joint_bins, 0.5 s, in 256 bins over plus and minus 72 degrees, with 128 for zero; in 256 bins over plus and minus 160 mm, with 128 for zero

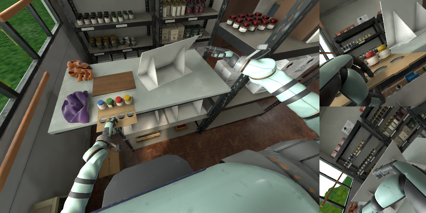R joints -11 74 15 112 -52 21 -139, 462 -376 338, 42 90 10, 89 -40 -22, 81, tips 13 -10 103, 18 89 104, 3 90 105. L joints -7 17 -24 110 3 -25 41, 423 112 2, 49 -39 -78, -84 3 -54, 11, tips 14 -23 91, 15 -56 92, 5 -37 62. Torso joints 326. Base. Camera 87 -24 585, 54 -18 -82, -30 -95 1

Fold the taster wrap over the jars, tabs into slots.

128 128 128 128 128 128 128 255 128 128 128 128 128 128 128 128 128 130 130 129 137 137 113 132 12 128 127 128 128 134 128 128 128 128 128 128 128 128
